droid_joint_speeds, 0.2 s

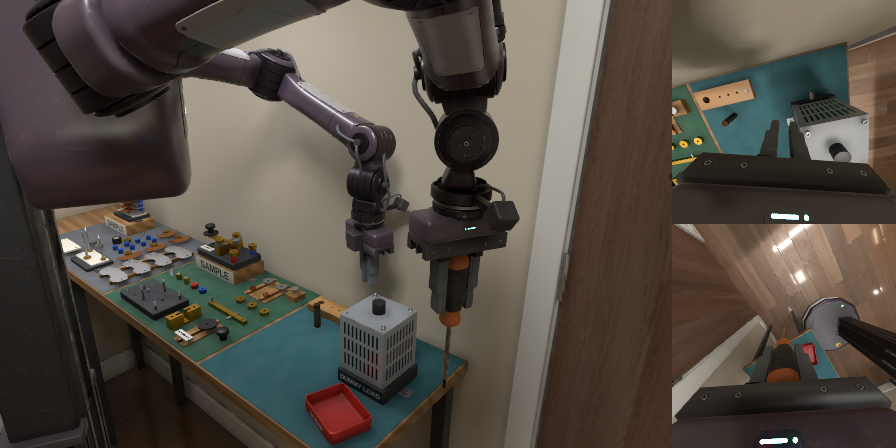R joints 116 53 -127 115 -69 7 -122, 431 -250 334, 0 0 -100, -100 -1 0, 29. L joints 77 29 -107 86 -65 -12 -22, 477 124 176, 3 1 -100, 18 -98 0, 14. Torso joints 944. Base. Camera 116 -721 647, 30 88 -36, 94 -33 -1

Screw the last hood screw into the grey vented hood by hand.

[0.00, 0.00, 0.00, 0.00, 0.00, 0.00, 0.00, 1.00, -0.34, 0.14, 0.33, -0.11, -0.05, -0.25, 1.62, 0.87, 0.001, 0.000, 0.000, 0.00]
